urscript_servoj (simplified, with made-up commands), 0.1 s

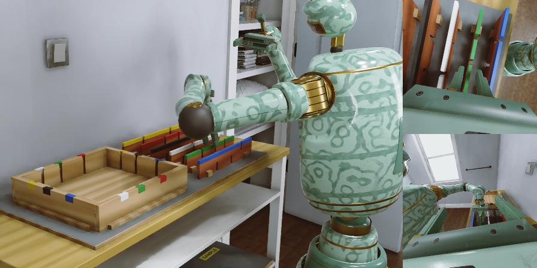R joints 65 23 -11 110 -92 96 -59, 431 -81 375, -17 98 -7, 98 17 10, 110. L joints 84 58 -72 122 -112 91 -55, 432 168 84, 0 -41 -91, -100 0 0, 28. Torso joints 261. Base. Camera -426 1535 556, 53 -81 -27, -83 -55 3
right: servoj([1.1283, 0.4087, -0.1849, 1.9185, -1.6100, 1.6808, -1.0242])
right: rq_move(0)
left: servoj([1.4637, 1.0099, -1.2640, 2.1234, -1.9487, 1.5836, -0.9680])
left: rq_move(191)
set_torso([0.261])
set_base([0.000, 0.000, 0.0000])

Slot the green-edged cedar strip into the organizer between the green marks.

left: servoj([1.4222, 0.9984, -1.2823, 2.1195, -1.9813, 1.5395, -0.9521])
set_base([0.000, 0.000, 0.0001])
